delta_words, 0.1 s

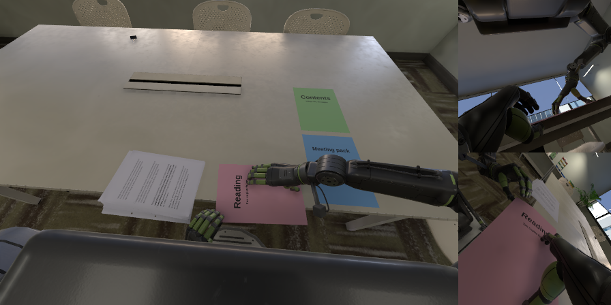R 155 580 225, 1 99 15, -98 -1 18, 96, tips 15 -37 105, 21 130 107, 3 130 108, -13 131 104, -30 124 84. L -31 573 108, 61 17 77, -1 98 -20, 28, tips 15 -25 124, 21 -67 126, 4 -68 125, -12 -68 122, -28 -72 109. Base. Head 5 58. Camera 1324, 0 84 54, 100 0 0

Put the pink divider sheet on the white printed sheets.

R right 1 down 4 near 2 tipaway 0t504503503i501499500m501500500l500501499 L right 16 up 1 away 12 ccw 1 close 3t500499500m500500500r500500500l500500500 B500500500 E500500
